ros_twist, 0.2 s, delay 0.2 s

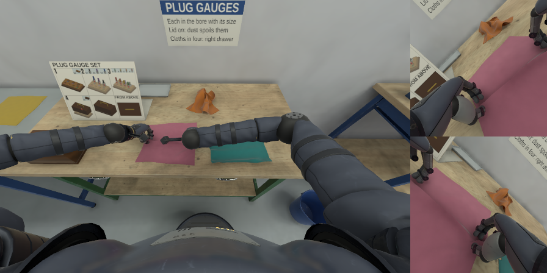R 495 67 915, 2 0 -100, 100 7 2, 14, tips 16 34 123, 24 62 125, 6 63 125, -10 40 65, -21 39 58. L 516 290 915, 2 -1 -100, -98 19 -2, 12, tips 15 -36 123, 23 -63 125, 6 -62 125, -10 -40 63, -21 -40 56. Base. Head 0 54. Camera 122 0 1494, 58 0 -81, 0 -100 0

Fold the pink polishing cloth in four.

right_twist: {linear: {x: 0.004, y: 0.000, z: 0.000}, angular: {x: 0.00, y: 0.00, z: 0.00}}
right_gripper: {position: 0.038}
right_thumb: {thumb_x: 0.003, thumb_y: -0.019, thumb_z: -0.003}
right_index: {index_x: 0.000, index_y: 0.015, index_z: 0.001}
right_middle: {middle_x: 0.000, middle_y: 0.014, middle_z: 0.001}
right_ring: {ring_x: 0.000, ring_y: 0.000, ring_z: 0.000}
right_little: {little_x: 0.000, little_y: 0.000, little_z: 0.000}
left_twist: {linear: {x: 0.000, y: 0.000, z: 0.000}, angular: {x: 0.00, y: 0.00, z: 0.00}}
left_gripper: {position: 0.037}
left_thumb: {thumb_x: -0.001, thumb_y: 0.019, thumb_z: -0.004}
left_index: {index_x: 0.003, index_y: -0.009, index_z: -0.005}
left_middle: {middle_x: 0.000, middle_y: -0.017, middle_z: -0.003}
left_ring: {ring_x: 0.000, ring_y: 0.000, ring_z: 0.006}
left_little: {little_x: 0.000, little_y: 0.000, little_z: 0.000}
cmd_vel: {linear: {x: 0.000, y: 0.000}, angular: {z: 0.00}}
head: {pan: 0.00, tilt: 0.00}
